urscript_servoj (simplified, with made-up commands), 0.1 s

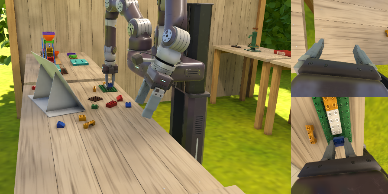R joints 75 48 25 104 62 -2 133, 144 -529 52, 0 -9 -100, -100 0 0, 30. L joints 71 20 22 107 40 38 72, 261 495 244, 37 -13 -92, -10 -99 10, 94. Torso joints 758. Base. Camera 546 1332 543, -31 -90 -29, -95 32 3
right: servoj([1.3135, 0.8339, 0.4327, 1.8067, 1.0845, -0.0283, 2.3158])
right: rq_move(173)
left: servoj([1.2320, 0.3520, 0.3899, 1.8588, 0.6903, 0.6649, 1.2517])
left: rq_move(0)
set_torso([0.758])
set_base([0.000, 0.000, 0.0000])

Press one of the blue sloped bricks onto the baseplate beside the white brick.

right: servoj([1.3080, 0.8572, 0.4672, 1.7416, 1.0846, -0.0248, 2.3214])
right: rq_move(200)
set_base([0.000, 0.000, -0.0001])
